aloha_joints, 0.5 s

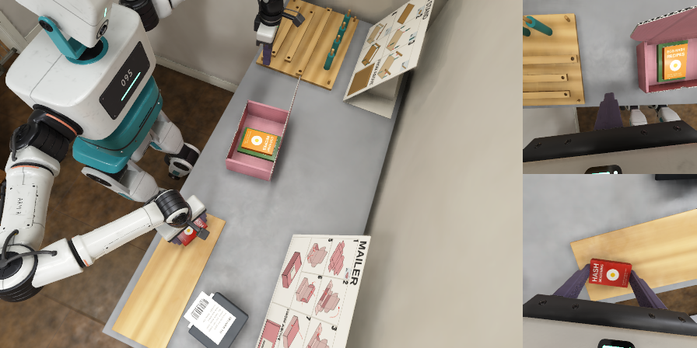R joints 114 57 -121 117 -84 74 -99, 400 -265 22, 0 0 -100, -43 -90 0, 88. L joints 96 62 -74 104 -82 109 -133, 430 329 162, 0 0 -100, 7 -100 0, 0. Torso joints 351. Base. Camera 629 -389 959, -9 37 -92, 94 34 5
[1.674, 1.087, -1.300, 1.807, -1.436, 1.911, -2.325, 0.00, 1.982, 1.001, -2.118, 2.048, -1.462, 1.299, -1.721, 0.69, 0.351, 0.000, 0.000, 0.000]

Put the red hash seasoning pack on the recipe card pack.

[1.673, 1.087, -1.301, 1.805, -1.437, 1.909, -2.327, 0.00, 2.129, 0.964, -2.035, 2.007, -1.289, 1.447, -1.758, 0.61, 0.352, 0.000, 0.000, 0.000]
